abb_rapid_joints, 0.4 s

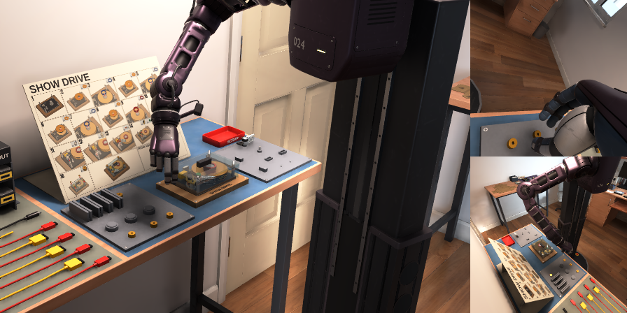R joints -35 71 -15 107 -80 27 106, 242 -294 114, 0 0 -100, 47 88 0, 21, tips 12 23 105, 20 56 106, 5 56 106, -8 34 55, -18 32 50. Torso joints 915. Base. Camera 859 833 754, -52 -74 -41, -83 55 6
MoveAbsJ [-35.2,71.1,-14.6,107.4,-80.1,26.7,106.5], vmax, fine, tool0;
g_MoveTo 20.7;
Set_thumb [12.4,22.7,104.7];
Set_index [19.8,56.0,105.5];
Set_middle [5.1,55.9,105.6];
Set_ring [-8.5,33.7,55.2];
Set_little [-17.9,32.4,49.7];
Set_torso [915.3];
Set_base [0.0,0.0,0.0];

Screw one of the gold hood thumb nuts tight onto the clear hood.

MoveAbsJ [-21.2,63.5,-20.9,97.0,-79.6,44.6,88.6], vmax, fine, tool0;
g_MoveTo 22.5;
Set_thumb [12.5,21.3,104.6];
Set_index [19.8,56.8,105.9];
Set_middle [5.1,56.2,105.6];
Set_ring [-8.5,33.9,55.2];
Set_little [-17.6,32.4,49.6];
Set_base [-0.1,0.0,0.0];
